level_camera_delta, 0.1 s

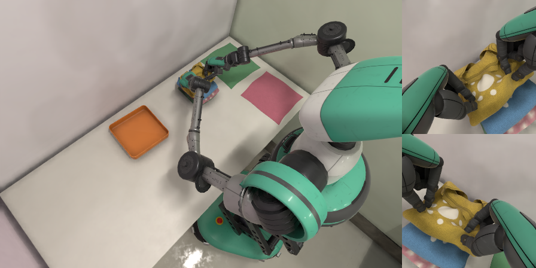R 124 897 790, -20 97 -14, -80 -8 59, 0, tips 16 40 124, 17 55 125, 7 45 63, -11 43 56, -22 42 51. L 52 891 719, 16 97 20, 56 7 -82, 0, tips 15 -39 125, 16 -52 126, 7 -45 63, -10 -43 56, -22 -42 51. Base. Camera 992, 9 88 46, 100 -10 0

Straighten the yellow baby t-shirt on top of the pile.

R504496498499500499500t502528487i505473486m500500500r500500500l501499501 L503500497t504466483i507533482m500500500r500500500l501501501 B500500500
